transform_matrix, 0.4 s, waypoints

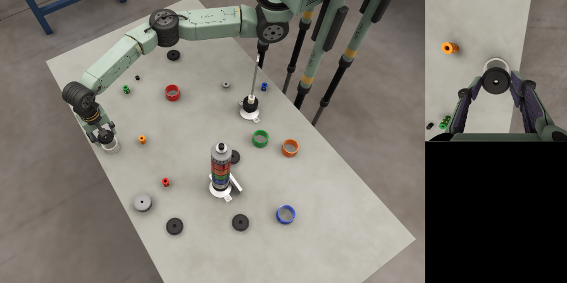R 897 -57 75, 0 0 -100, 100 4 0, 57. Base. Camera 870 628 1117, -24 -38 -89, -83 55 -1
matrix: -0.042 0.999 -0.004 0.897 0.999 0.042 -0.004 -0.057 -0.003 -0.004 -1.000 0.075; gripper: 0.057
base: 0.000 0.000 0.000

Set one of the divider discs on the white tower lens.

matrix: -0.042 0.999 -0.004 0.896 0.999 0.042 -0.004 -0.048 -0.004 -0.004 -1.000 0.069; gripper: 0.053
